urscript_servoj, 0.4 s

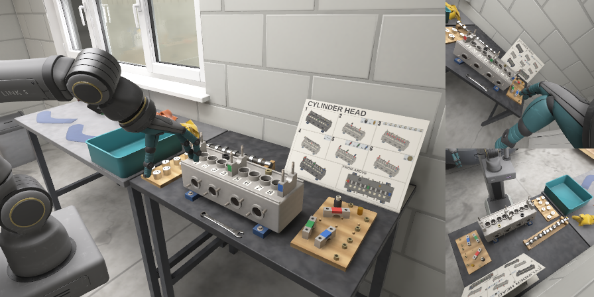R joints -7 -22 -51 103 10 65 -48, 314 -239 1146, 0 0 -100, 100 0 0, 81, tips 13 -10 103, 20 89 104, 5 90 105. Torso joints 522. Base. Camera 87 -730 1433, 52 73 -44, 80 -60 -5
servoj([-0.1283, -0.3818, -0.8958, 1.7961, 0.1690, 1.1259, -0.8395])
rq_move(0)
set_thumb([0.013, -0.010, 0.103])
set_index([0.020, 0.089, 0.104])
set_middle([0.005, 0.090, 0.105])
set_torso([0.522])
set_base([0.000, 0.000, 0.0000])

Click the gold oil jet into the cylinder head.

servoj([-0.1249, -0.3869, -0.8933, 1.7979, 0.1663, 1.1278, -0.8390])
set_base([0.104, -0.041, 0.0918])
